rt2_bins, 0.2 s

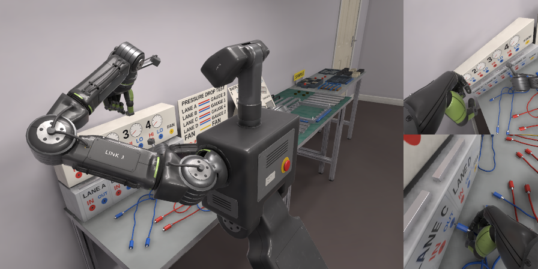R 535 -17 26, 46 38 -80, 0 -90 -43, 0, tips 17 37 106, 19 53 108, 6 45 62, -10 43 56, -22 42 51. L 395 158 437, 0 0 -100, -100 0 0, 4, tips 17 -33 106, 18 -61 108, 6 -44 74, -10 -40 66, -22 -39 60. Base. Camera -363 602 738, 63 -66 -42, -74 -67 -6

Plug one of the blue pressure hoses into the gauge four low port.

0 131 128 128 128 128 128 255 128 128 128 128 128 128 128 128 128 128 128 128 128 128 128 128 128 128 128 128 128 243 128 128 128 128 128 128 128 128 128 128 128 128 128 128 128 128 128 128
